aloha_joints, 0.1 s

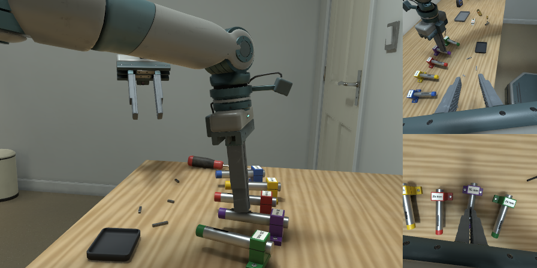R joints 82 -2 -94 40 -99 77 -122, 797 7 853, 13 -3 -99, -23 -97 -1, 3. L joints 78 65 -85 112 108 -47 -37, 588 220 978, 21 -68 -70, -96 -30 0, 44. Torso joints 710. Camera 755 -579 1088, -5 98 -19, 100 6 2
[1.362, 1.140, -1.477, 1.953, 1.889, -0.825, -0.643, 0.34, 1.428, -0.037, -1.633, 0.702, -1.736, 1.342, -2.138, 0.03, 0.710]

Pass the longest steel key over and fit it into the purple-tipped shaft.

[1.363, 1.138, -1.477, 1.951, 1.891, -0.827, -0.644, 0.34, 1.425, -0.041, -1.634, 0.694, -1.736, 1.340, -2.142, 0.00, 0.709]
